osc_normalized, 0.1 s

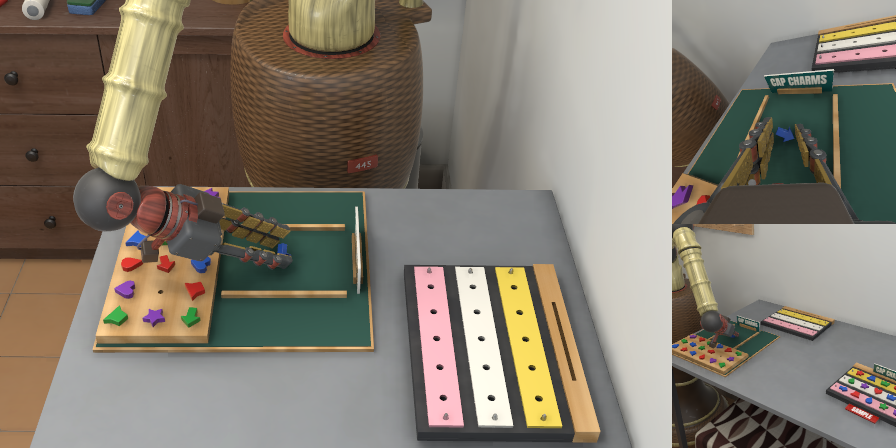R 476 -257 39, -8 80 -60, 97 -7 -23, 36. Base. Camera 1393 -511 871, -72 28 -64, 35 94 1

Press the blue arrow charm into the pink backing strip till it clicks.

[0.001, 0.005, -0.005, 0.000, 0.000, 0.000, 0.46, 0.000, 0.000, 0.000]
